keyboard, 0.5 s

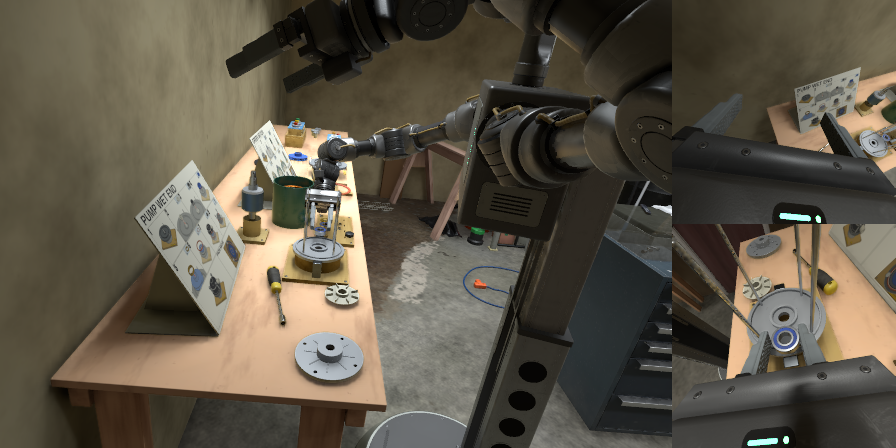R 4 487 1126, 0 55 -84, -100 0 0, 39. L -81 38 545, -81 50 31, 44 17 88, 110. Base. Camera 575, 4 39 92, 99 -10 0

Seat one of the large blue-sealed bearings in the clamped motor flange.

R> f4 s48 x10
